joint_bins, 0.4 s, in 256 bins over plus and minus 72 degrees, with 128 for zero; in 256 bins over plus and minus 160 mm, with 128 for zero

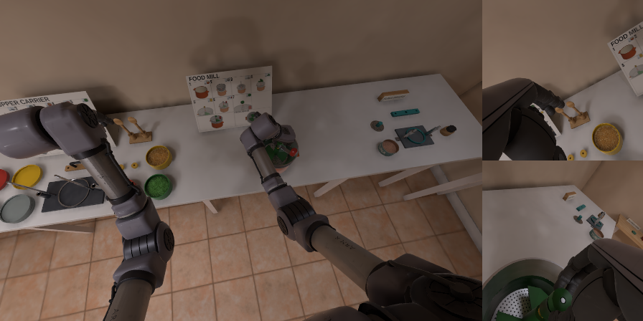R joints 27 -6 64 -42 -91 92, 553 -329 189, 2 0 -100, 0 -100 0, 23, tips 12 26 124, 22 63 125, 5 64 124, -12 43 56, -28 40 51. L joints 42 -6 102 -7 -106 -1, 602 236 463, 0 0 -100, -100 0 0, 96, tips 15 12 123, 26 -105 124, 5 -106 125, -16 -106 122, -40 -102 103. Torso joints 780. Base. Camera 216 -21 930, 38 -14 -91, -35 -94 0

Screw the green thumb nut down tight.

126 128 133 127 130 121 21 127 128 128 128 127 128 128 129 128 128 128 128 128 128 128 128 128 128 128 128 128 255 128 128 128 128 128 128 128 128 128 128 128 128 128 128 128 128 128 128 128
